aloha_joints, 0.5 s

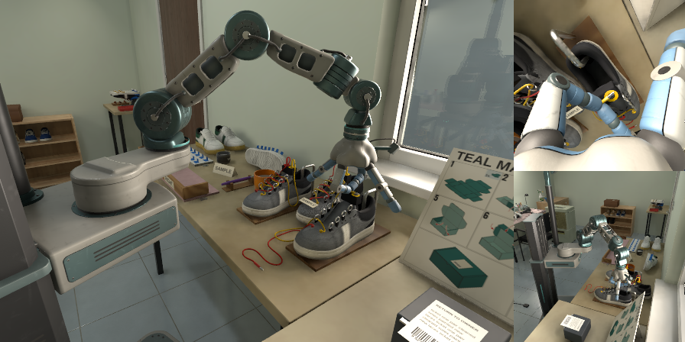R joints -4 61 43 79 0 58 136, 480 -378 123, 0 0 -100, -98 22 0, 0, tips 0 -8 128, 124 0 138, 0 9 128, -124 0 138. Torso joints 587. Base. Camera -229 -583 456, 77 54 -35, 58 -82 0
[-0.076, 1.070, 0.752, 1.378, 0.000, 1.017, 2.367, 0.00, 0.000, -0.008, 0.128, 0.124, 0.000, 0.138, 0.000, 0.009, 0.128, -0.124, 0.000, 0.138, 0.587, 0.000, 0.000, 0.000]

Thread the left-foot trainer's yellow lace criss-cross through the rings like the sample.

[-0.098, 1.106, 0.733, 1.393, -0.015, 1.010, 2.365, 0.00, 0.000, -0.005, 0.126, 0.120, 0.000, 0.142, 0.000, 0.005, 0.125, -0.119, 0.000, 0.143, 0.587, 0.000, 0.000, 0.000]
